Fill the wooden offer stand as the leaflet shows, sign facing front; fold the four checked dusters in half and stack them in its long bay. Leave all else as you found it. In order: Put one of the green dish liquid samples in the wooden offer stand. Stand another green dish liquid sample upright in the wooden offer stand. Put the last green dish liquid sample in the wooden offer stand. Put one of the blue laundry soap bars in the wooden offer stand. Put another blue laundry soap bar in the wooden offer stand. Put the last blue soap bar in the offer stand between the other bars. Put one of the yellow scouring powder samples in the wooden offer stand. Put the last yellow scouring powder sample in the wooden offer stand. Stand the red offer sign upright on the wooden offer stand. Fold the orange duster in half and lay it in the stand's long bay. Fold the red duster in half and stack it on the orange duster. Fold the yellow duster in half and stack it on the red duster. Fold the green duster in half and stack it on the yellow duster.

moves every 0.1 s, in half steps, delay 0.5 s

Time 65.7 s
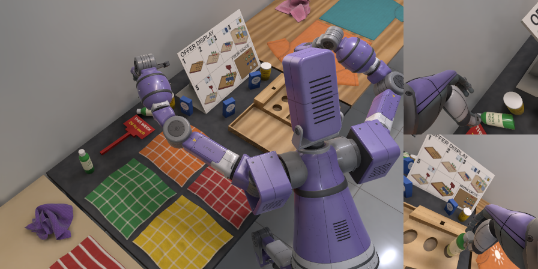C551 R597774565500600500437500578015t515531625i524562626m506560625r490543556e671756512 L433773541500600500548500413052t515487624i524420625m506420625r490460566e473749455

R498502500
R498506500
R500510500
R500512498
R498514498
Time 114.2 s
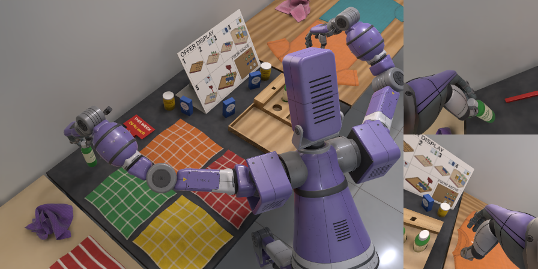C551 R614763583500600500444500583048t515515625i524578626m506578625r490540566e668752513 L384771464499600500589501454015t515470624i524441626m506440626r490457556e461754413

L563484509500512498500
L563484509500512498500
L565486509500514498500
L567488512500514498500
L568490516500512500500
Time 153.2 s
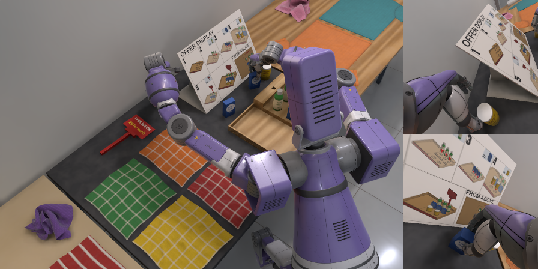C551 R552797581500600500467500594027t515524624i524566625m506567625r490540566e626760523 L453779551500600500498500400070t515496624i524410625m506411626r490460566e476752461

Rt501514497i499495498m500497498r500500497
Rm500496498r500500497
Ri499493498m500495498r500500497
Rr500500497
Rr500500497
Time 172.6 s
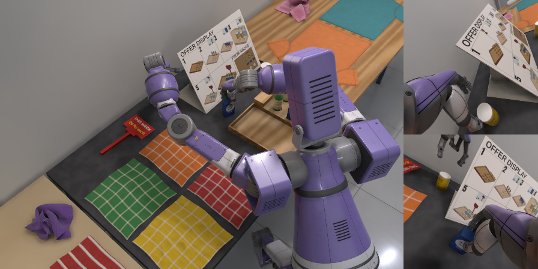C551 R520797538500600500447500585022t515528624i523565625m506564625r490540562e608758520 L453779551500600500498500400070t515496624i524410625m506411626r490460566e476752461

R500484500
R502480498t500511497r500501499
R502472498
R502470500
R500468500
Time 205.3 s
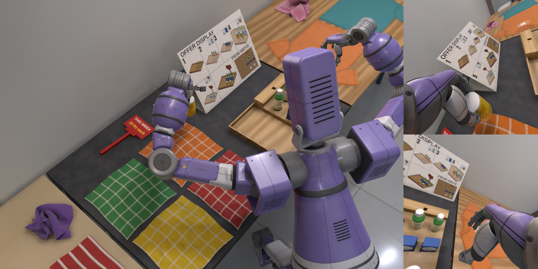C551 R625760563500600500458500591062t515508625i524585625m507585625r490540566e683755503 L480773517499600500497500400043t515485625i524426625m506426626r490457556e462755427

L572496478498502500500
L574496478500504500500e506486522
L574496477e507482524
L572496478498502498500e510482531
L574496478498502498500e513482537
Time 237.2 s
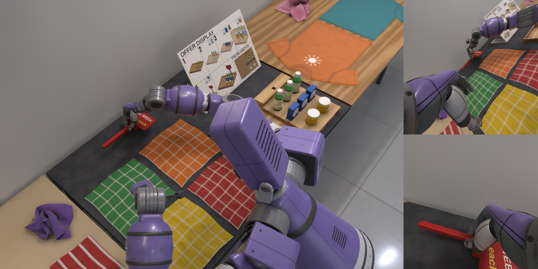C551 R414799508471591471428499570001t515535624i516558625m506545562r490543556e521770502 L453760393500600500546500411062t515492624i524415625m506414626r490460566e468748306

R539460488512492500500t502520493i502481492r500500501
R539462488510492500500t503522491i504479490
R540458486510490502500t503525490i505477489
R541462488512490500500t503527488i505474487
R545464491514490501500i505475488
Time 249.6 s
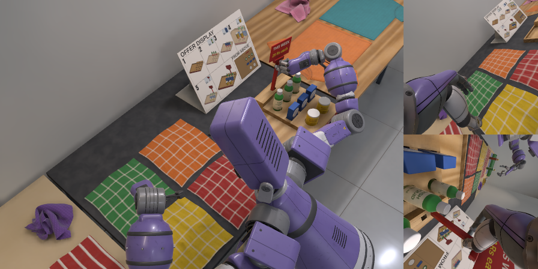C551 R573767561433537564434509425003t518533625i516558625m506545562r490543555e630778487 L453760393500600500546500411062t515492624i524415625m506414626r490460566e468748306

R502500500507494495500
R500500500509496496500
R500500500509496496500
R500500500509494496500
R500500500507494495500
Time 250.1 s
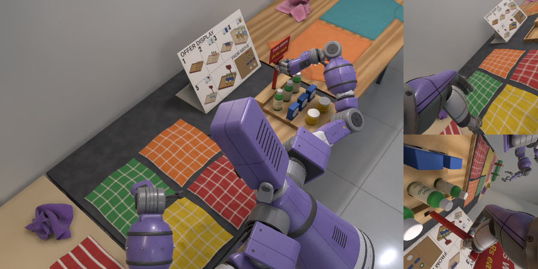C551 R573767561431534564438518423003t517534625i516558625m506545562r490543555e629777488 L453760393500600500546500411062t515492624i524415625m506414626r490460566e468748306

R500502500507496495500
R502502500509496494500
R502500500509494496500
R500500500507494497500
R500500502505496497500
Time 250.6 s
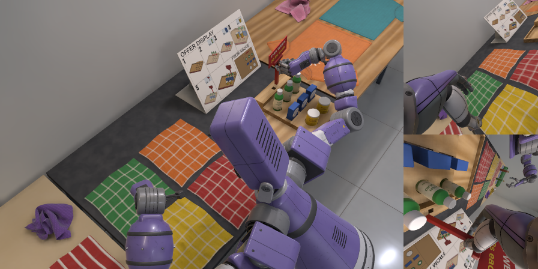C551 R573767561429532563443527422003t516534625i516558625m506545562r490543555e629777488 L453760393500600500546500411062t515492624i524415625m506414626r490460566e468748306

R500500500505498497500
R500500500
hold
hold
hold
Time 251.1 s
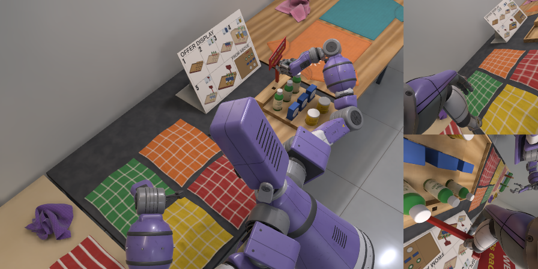C551 R573767561427530562448535422002t516534625i516558625m506545562r490543555e628776489 L453760393500600500546500411062t515492624i524415625m506414626r490460566e468748306

Rt503512496
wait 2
R500500500498500502500
R500500500495502503500
R500498500493502505500
R500498500493502505500
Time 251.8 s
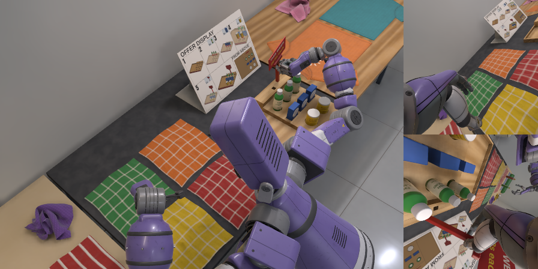C551 R573767561427530562449536422002t516534624i516558625m506545562r490543555e628776489 L453760393500600500546500411062t515492624i524415625m506414626r490460566e468748306

R500498500495502505500
R502498500495502505500
R502500500493502505500
R500500500493502505500
R500500500493502505500
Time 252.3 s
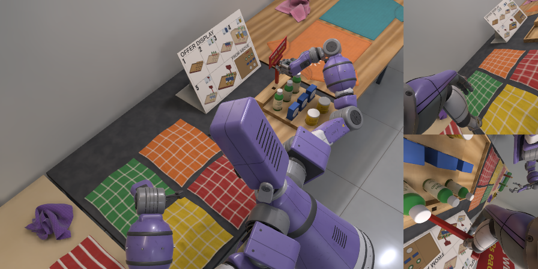C551 R573767561427531561447533421002t517534624i516558625m506545562r490543555e628776489 L453760393500600500546500411062t515492624i524415625m506414626r490460566e468748306

R500500500493504503500
R500500500493504503500
R500500500493502505500
R500500500493502505500
R500500500493502505500
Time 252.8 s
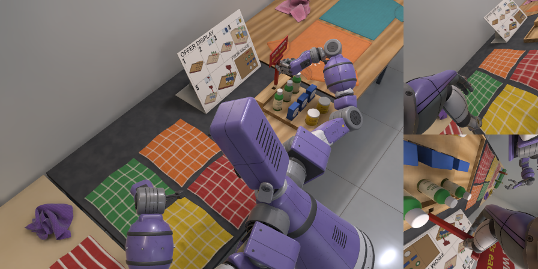C551 R573767561427531561444525421002t517534624i516558625m506545562r490543555e628776489 L453760393500600500546500411062t515492624i524415625m506414626r490460566e468748306

R500502500493502505500
R500502500495502505500
R500502500495502505500
R500502500493502505500
R502502500493502503500t500512496
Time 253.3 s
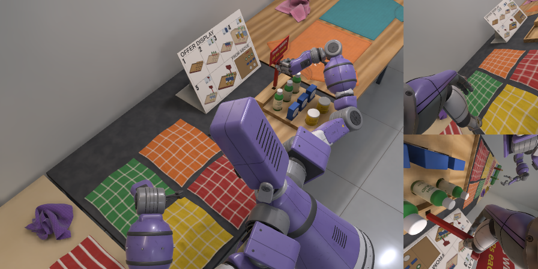C551 R573767562427532561442517421002t517534624i516558625m506545562r490543555e628777489 L453760393500600500546500411062t515492624i524415625m506414626r490460566e468748306

R502502500495502503500
hold
hold
R500500500498502502500
hold
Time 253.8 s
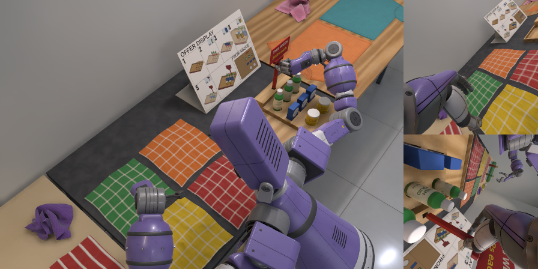C551 R573767562427533560439510421002t517534624i516558625m506545562r490543555e628778489 L453760393500600500546500411062t515492624i524415625m506414626r490460566e468748306

R500500500500500500500
hold
hold
hold
hold
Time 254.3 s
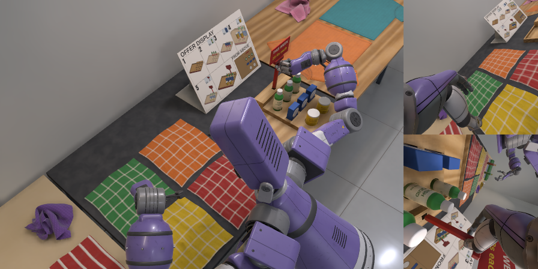C551 R573768562427533560438507422002t516534624i516558625m506545562r490543555e628778488 L453760393500600500546500411062t515492624i524415625m506414626r490460566e468748306

hold
R500502502
R500504502
hold
R500504500
R500504500t502512496
R500504500
R500504500
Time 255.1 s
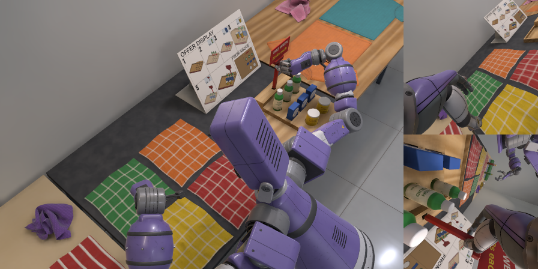C551 R573768562427533560438507422002t516534624i516558625m506545562r490543555e628778489 L453760393500600500546500411062t515492624i524415625m506414626r490460566e468748306

R500504500
R500504500
R500506500
Rt503514496i502486495r500500501
R500506500t503517495i502484494
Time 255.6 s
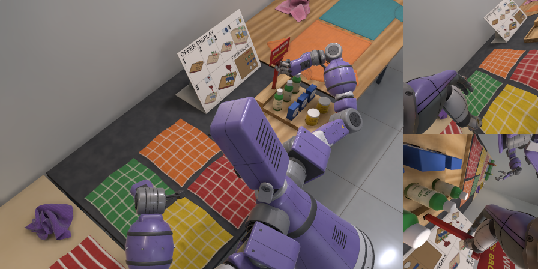C551 R573769562427533560438507422002t516534624i516558625m506545562r490543555e628778488 L453760393500600500546500411062t515492624i524415625m506414626r490460566e468748306

Rt504520493i503481492
Rt505522492i504479491
Rt505525490i505476489
Rt505527488i505474487
hold
R502504502498500500500
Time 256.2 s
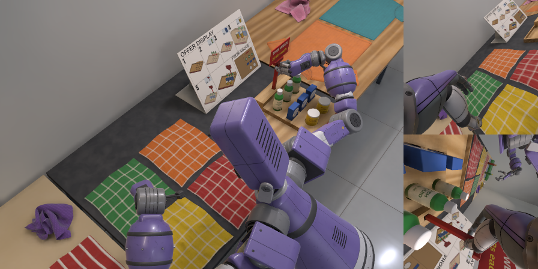C551 R573770562427533560438507422002t515534624i516558625m506545562r490543556e628779488 L453760393500600500546500411062t515492624i524415625m506414626r490460566e468748306

Rt505526489
R503506505496500501500
R505506507495500503500
R507506507495500505500
R507506507493500505500
R506506509493500503500
R506506509493500503500
R505506507495500503500
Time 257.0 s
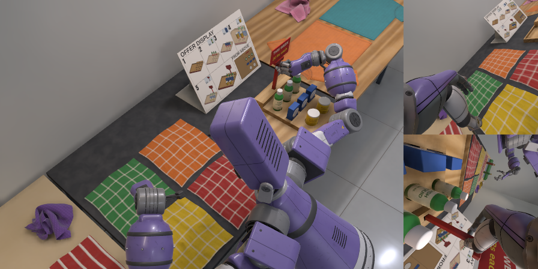C551 R574770562427533560438505422001t516535624i516557625m506545562r490543556e628779488 L453760393500600500546500411062t515492624i524415625m506414626r490460566e468748306

R505504507495500503500
R503504505495500503500
R501504504
R502502502
R502502502
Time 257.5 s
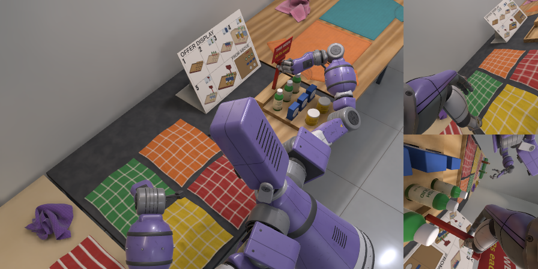C551 R576770564425533558438498421001t516535624i516557625m506545562r490543556e627778490 L453760393500600500546500411062t515492624i524415625m506414626r490460566e468748306

R502502502
hold
R500500502
hold
Rt504523491i504477490
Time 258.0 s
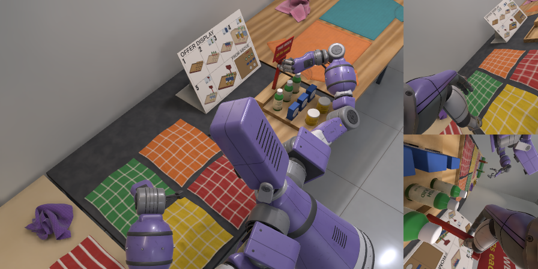C551 R576770565425532557438495422001t516535624i516557625m506545562r490543556e626778491 L453760393500600500546500411062t515492624i524415625m506414626r490460566e468748306

Rt503515495i502485494r500500499
Rt502512497i501489496
Ri502488496
Rt502513496
hold
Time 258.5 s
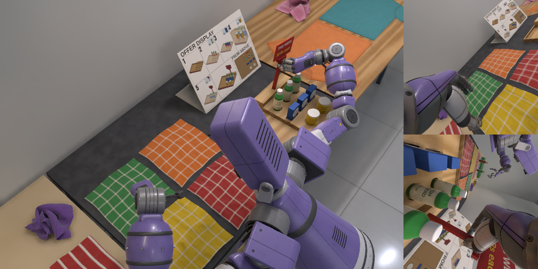C551 R577770566425532557438495422001t517535624i516557625m506545562r490543556e626778492 L453760393500600500546500411062t515492624i524415625m506414626r490460566e468748306

hold
hold
hold
R502500500
hold
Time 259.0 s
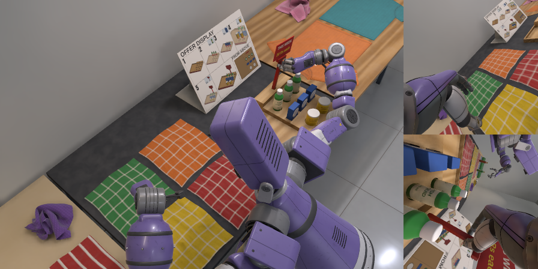C551 R577770566425533557438495422003t517534625i516558625m506545562r490543555e626778492 L453760393500600500546500411062t515492624i524415625m506414626r490460566e468748306

hold
R502500502
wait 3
R502500500
hold
hold
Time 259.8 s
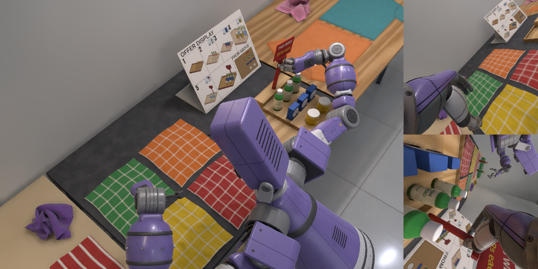C551 R577770566425533557438495421002t517534625i516558625m506545562r490543555e626777492 L453760393500600500546500411062t515492624i524415625m506414626r490460566e468748306

Rt500512496
hold
hold
hold
hold
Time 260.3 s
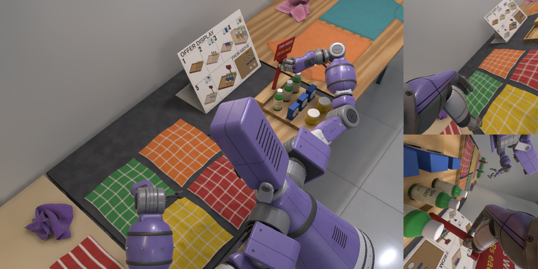C551 R577770566425533557438495422002t517534625i516558625m506545562r490543555e626777492 L453760393500600500546500411062t515492624i524415625m506414626r490460566e468748306

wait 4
R500502502
hold
R500504500
hold
R498502498502500498500
R496502497503500496500
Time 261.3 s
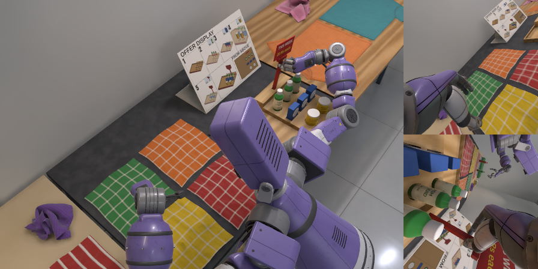C551 R577770566425533557438495422002t516534624i516558625m506545562r490543555e626777492 L453760393500600500546500411062t515492624i524415625m506414626r490460566e468748306

R495504495505500495500
R493504493505500495500
R494502491505500495500
R494502491505500495500
R493502493507500495500
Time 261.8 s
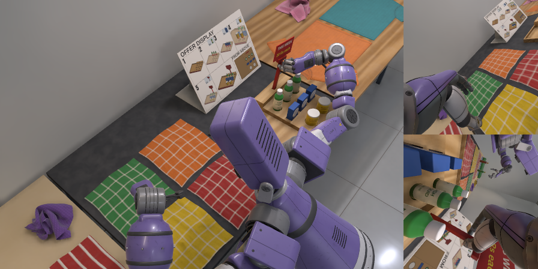C551 R577771566425532557438496421002t516534624i516558625m506545562r490543555e626778492 L453760393500600500546500411062t515492624i524415625m506414626r490460566e468748306

R491504492507500495500
R491504492505500495500
R493504493505500495500
R497504493
R497506495502498498500
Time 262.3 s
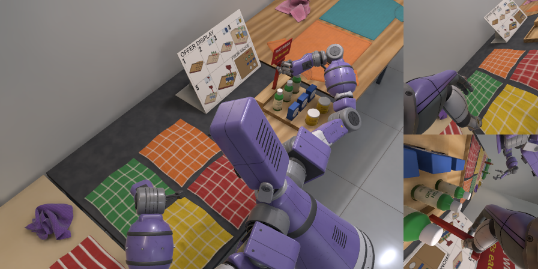C551 R575772564427533559438503422002t516534624i516558625m506545562r490543555e627779489 L453760393500600500546500411062t515492624i524415625m506414626r490460566e468748306

R498508498
R498508500
R500508500
R500506498
R500506498
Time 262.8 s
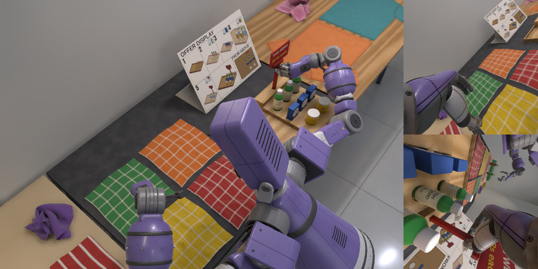C551 R574773562428533561438509422002t516534624i516558625m506545562r490543555e629780487 L453760393500600500546500411062t515492624i524415625m506414626r490460566e468748306

hold
hold
hold
R500502500
hold
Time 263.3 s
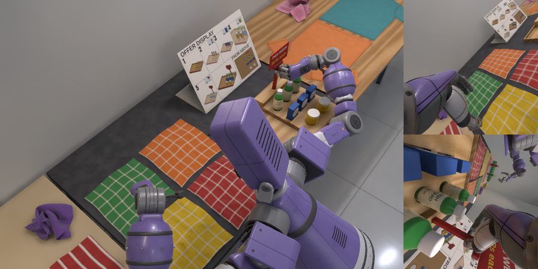C551 R573775562428533560439510421002t516534624i516558625m506545562r490543555e629781487 L453760393500600500546500411062t515492624i524415625m506414626r490460566e468748306

R500506500
R500508500
R500508500
R500508500
R500510500
R500510502
R500510502
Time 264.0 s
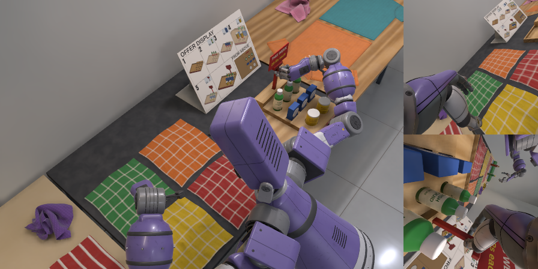C551 R573776562428533560439509421002t516534624i516558625m506545562r490543555e629781486 L453760393500600500546500411062t515492624i524415625m506414626r490460566e468748306

R500508500e507492493
R500506498e510490492
R500506498e507492493
R500506500
R500504500
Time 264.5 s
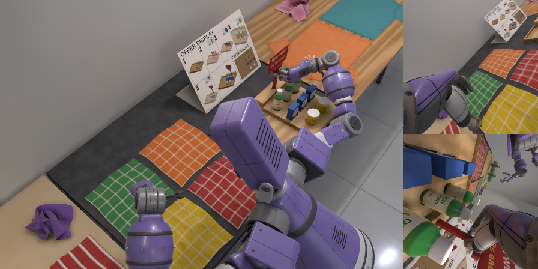C551 R573779562428533560439509422002t516534624i516558625m506545562r490543555e629782486 L453760393500600500546500411062t515492624i524415625m506414626r490460566e468748306

R500504500
hold
hold
Rt500509497i501490496
Rt500503499i500497499
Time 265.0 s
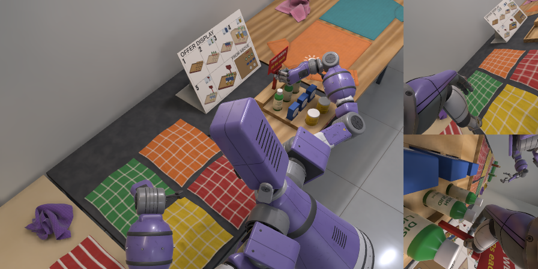C551 R573781562428533561439510422002t516534624i516558625m506545562r490543555e630781485 L453760393500600500546500411062t515492624i524415625m506414626r490460566e468748306

Rt500499500i500501500
Rt500499500i500502500
Rt501498500i500502500
Ri500502500
Rt500495500i499505500m500500502r500499502
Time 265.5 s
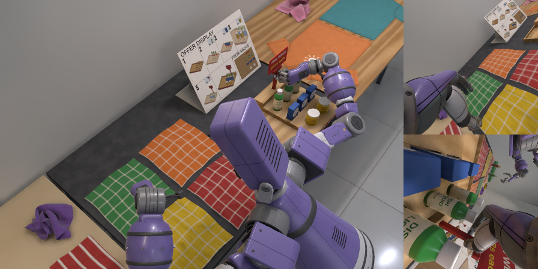C551 R573781562428533560439510421003t516534624i516558625m506545562r490543555e630781485 L453760393500600500546500411062t515492624i524415625m506414626r490460566e468748306

Rt499492500i499509500r500499505
Rm500500505r500499505
Ri500505500m500499508r500499505
Rr500499505
Rm500501504r500499505
Rm500500502r500499504
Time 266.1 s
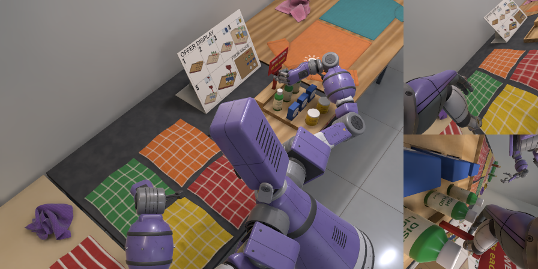C551 R573781562428533560439509421008t516530624i516562625m506545563r490543555e630781485 L453760393500600500546500411062t515492624i524415625m506414626r490460566e468748306

Rm500500502
Rm500499503
Rm500500502
hold
hold
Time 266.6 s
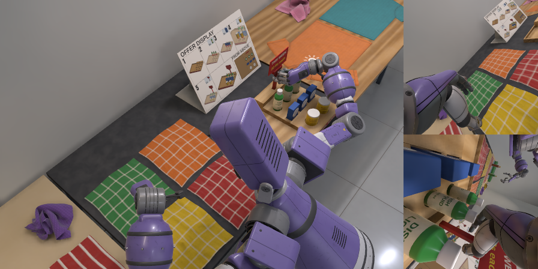C551 R573781562428533560439509421019t515523624i515570625m506544571r490541564e630781485 L453760393500600500546500411062t515492624i524415625m506414626r490460566e468748306

R502500500
R502498498
R505498495
R507498493
R510496492
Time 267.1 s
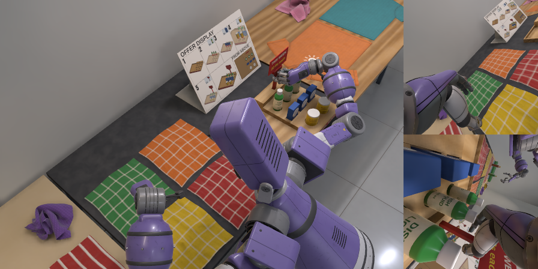C551 R573781562428533560439509421019t515523624i515570625m506544574r490540566e630781485 L453760393500600500546500411062t515492624i524415625m506414626r490460566e468748306

R510494490
R510494490
R510494492
R510490492
R510486490
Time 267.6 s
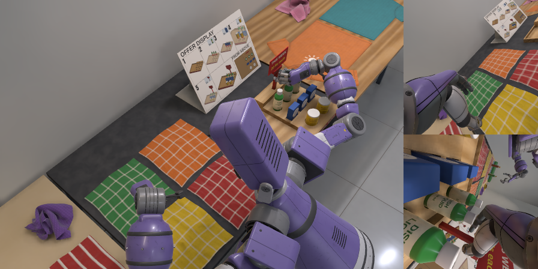C551 R575781561428533560439510421019t515523624i515570625m506544574r490540566e631781484 L453760393500600500546500411062t515492624i524415625m506414626r490460566e468748306

R508482489
R506478491
R506474493
R506472493
R506470493
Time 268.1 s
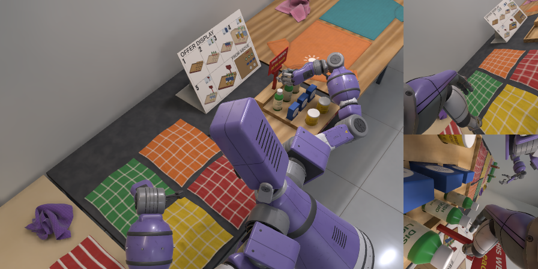C551 R577778558428533561439510422019t515523624i515570625m506544574r490540566e632781482 L453760393500600500546500411062t515492624i524415625m506414626r490460566e468748306

R506470491
R506472491
R506474493498502498500
R504476493495502495500
R502478490492500490500
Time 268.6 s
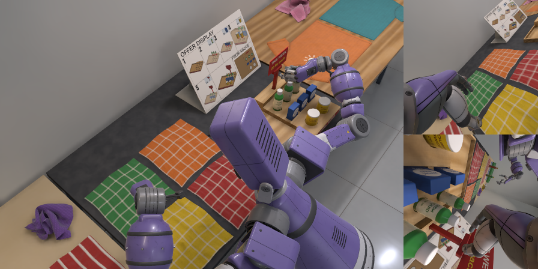C551 R579772556428533561439510422019t515523624i515570625m506544574r490540566e633779481 L453760393500600500546500411062t515492624i524415625m506414626r490460566e468748306

R500482490489500485500
R498486491483502482500
R496488491480502479500
R496490491480502478500
R496490491481502476500
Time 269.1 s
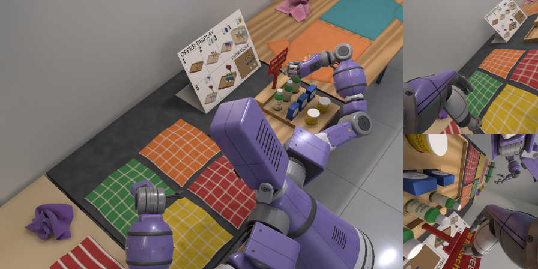C551 R581765554429536561438509422019t515523624i515570625m506544574r490540566e634775481 L453760393500600500546500411062t515492624i524415625m506414626r490460566e468748306

R498490491480502478500
R496490491478502477500
R495490493480502478500
R493490493480502478500
R496490491478502477500
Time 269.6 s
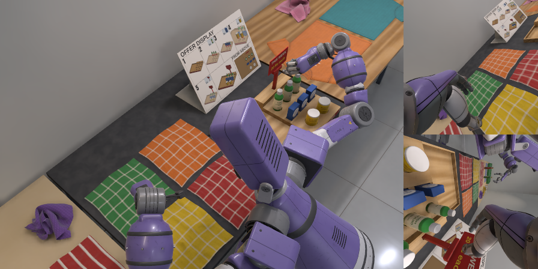C551 R580762551439559553439508421019t515523624i515570625m506544574r490540566e634766484 L453760393500600500546500411062t515492624i524415625m506414626r490460566e468748306

R496492491478502477500e480462518
R495492493481502476500e481456510
R495492493481502476500e480454510
R496492491480502478500e474460517
R493492493480502478500e472462515
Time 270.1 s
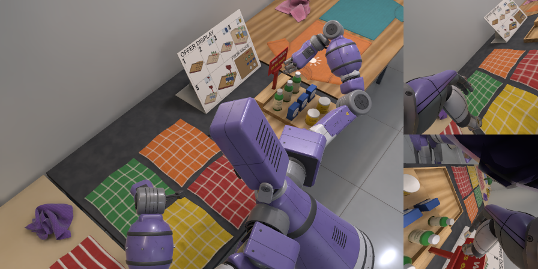C551 R580760548455580540439506421019t515523624i515570625m506544574r490540566e630755489 L453760393500600500546500411062t515492624i524415625m506414626r490460566e468748306

R493492493480502478500e471454512
R495492493478504477500e469438504
R496492491480502478500e465430499
R496494491480502478500e456422495
R495494493480502478500e440416494
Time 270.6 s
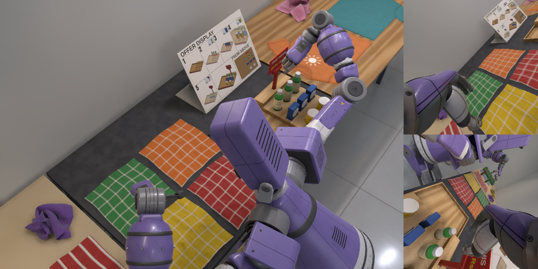C551 R580758545476594524439504421019t515523624i515570625m506544574r490540566e624744494 L453760393500600500546500411062t515492624i524415625m506414626r490460566e468748306

R495494493480502478500e421414496
R493498493486502481500e433438496
R495500495492502488500e465472499
R498502498
hold
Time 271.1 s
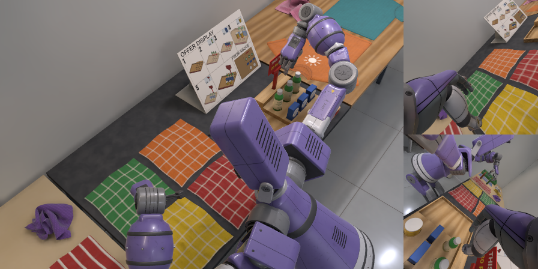C551 R579756542497600505438502422019t515523624i515570625m506544574r490540566e614727495 L453760393500600500546500411062t515492624i524415625m506414626r490460566e468748306

hold
hold
B500499497
B500498489
B500496476
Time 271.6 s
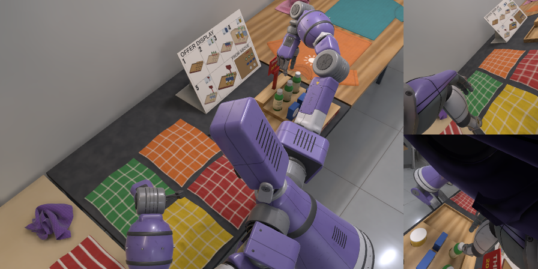C551 R579756540509600496437502422019t515523624i515570625m506544574r490540566e601714494 L453760393500600500546500411062t515492624i524415625m506414626r490460566e468748306

B499493464
B499490453
B499488444
B499488437
B499487430
B498486426
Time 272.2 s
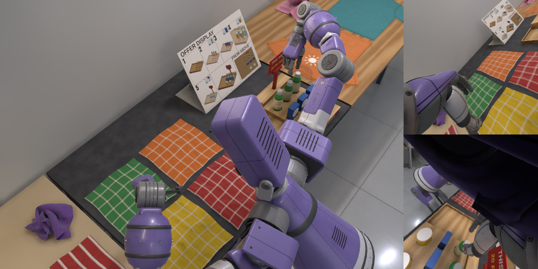C551 R586756540509600495433502426019t515523624i515570625m506544574r490540566e605714494 L454760400500600500541500409062t515492624i524415625m506414626r490460566e466748310

B498485425
B498485425
B499486427
B499487432
B499488439
